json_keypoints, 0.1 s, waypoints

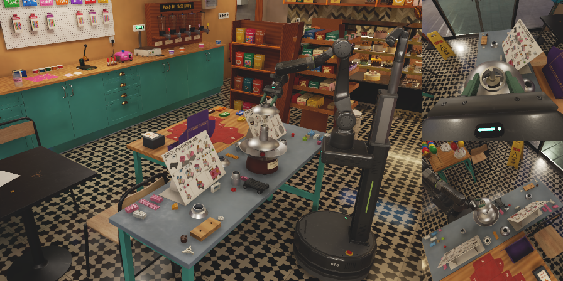R 529 169 437, 28 77 -57, 94 -34 0, 57. Base. Camera 262 2199 1093, 26 -87 -41, -96 -29 0
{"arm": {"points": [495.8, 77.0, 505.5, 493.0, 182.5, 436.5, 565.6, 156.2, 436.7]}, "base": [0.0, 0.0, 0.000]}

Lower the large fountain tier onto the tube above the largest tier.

{"arm": {"points": [495.3, 77.9, 426.4, 497.7, 181.1, 356.6, 560.8, 157.6, 356.6]}, "base": [0.0, 0.1, 0.000]}
